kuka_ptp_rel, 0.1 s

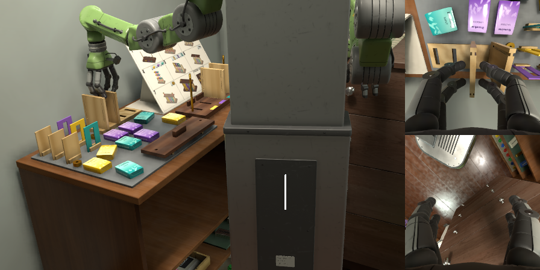R joints 0 -36 57 94 113 156 84, 369 -194 149, -1 0 -100, 87 50 0, 126, tips 18 -74 147, 18 74 147, -18 74 147, -18 -74 147. L joints 59 18 41 41 137 124 56, 349 647 132, 0 0 -100, -93 36 0, 24, tips 18 20 147, 18 -20 147, -18 -20 147, -18 20 147. Torso joints 765. Base. Camera -1168 -39 672, 89 20 -41, 19 -98 -7

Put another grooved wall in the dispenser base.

L: GRIP(24.4)
